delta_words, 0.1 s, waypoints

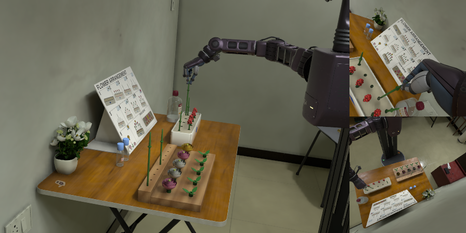R 91 379 1666, -8 100 -2, -99 -9 -14, 0, tips 13 32 105, 14 45 106, 6 36 58, -8 34 51, -18 34 46. Base. Camera 616, 2 31 95, 100 -7 0

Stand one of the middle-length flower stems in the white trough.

R right 1 down 11 near 1 tipaway 0 open 1t501507498i500494498m500500500r500500500l500500500 B500500500
